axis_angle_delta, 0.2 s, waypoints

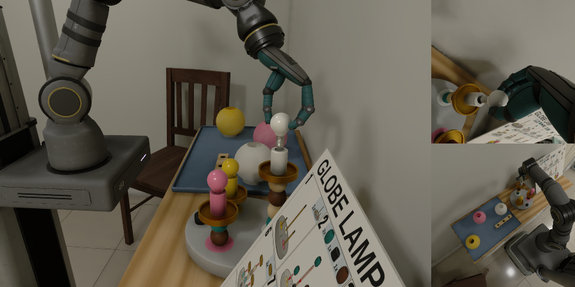R 526 -153 247, -19 -26 -95, 94 -33 -10, 27, tips 12 19 104, 18 59 105, 3 59 105. Base. Camera 479 -659 410, -12 92 -38, 99 12 -3

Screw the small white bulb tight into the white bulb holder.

position: 0.0 0.0 -1.8; rotation: 0.87 -0.48 -0.09 0.4; gripper: 1.3; thumb: 0.1 1.3 -0.3; index: 0.0 -0.8 -0.2; middle: 0.0 -0.4 -0.1
base: 0.0 0.0 0.0
